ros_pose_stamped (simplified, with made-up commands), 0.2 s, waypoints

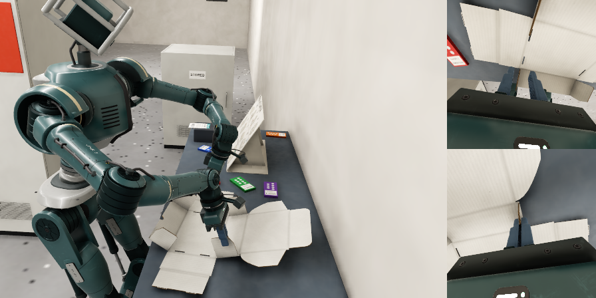R 497 -124 72, 30 -1 -95, 0 -100 1, 3. L 398 111 122, -25 0 -97, -1 -100 1, 30. Base. Camera 627 -982 753, -15 90 -40, 98 18 4
right_pose: {position: {x: 0.4973, y: -0.1242, z: 0.0723}, orientation: {x: 0.988, y: 0.001, z: 0.152, w: 0.007}}
right_gripper: {position: 0.0025}
left_pose: {position: {x: 0.3977, y: 0.1112, z: 0.1223}, orientation: {x: 0.992, y: -0.004, z: -0.125, w: 0.003}}
left_gripper: {position: 0.0300}
base: {forward: 0.0000, left: 0.0000, turn_left: 0.000}

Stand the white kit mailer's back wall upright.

right_pose: {position: {x: 0.4824, y: -0.1239, z: 0.0727}, orientation: {x: 0.966, y: 0.004, z: 0.260, w: 0.007}}
right_gripper: {position: 0.0000}
left_pose: {position: {x: 0.4492, y: 0.1111, z: 0.1215}, orientation: {x: 0.990, y: -0.004, z: -0.141, w: 0.003}}
